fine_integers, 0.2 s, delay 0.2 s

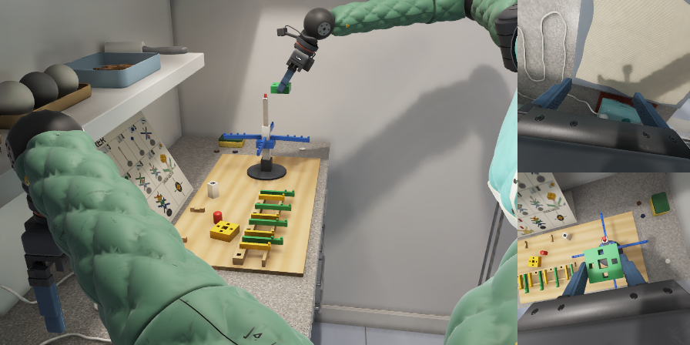R 617 -641 309, 50 -2 -86, -4 -100 0, 56. L 808 302 244, 0 0 -100, 0 100 0, 110. Base. Camera 488 787 642, 13 -91 -40, -99 -14 -2
61736,-64053,30941,30188,-615,8154,5552,80765,30236,24441,-1,-31396,-23,11000,0,0,0

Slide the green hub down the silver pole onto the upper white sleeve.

65714,-64905,30638,30223,-604,8122,4545,80819,30236,24406,0,-31396,-8,11000,0,1,1
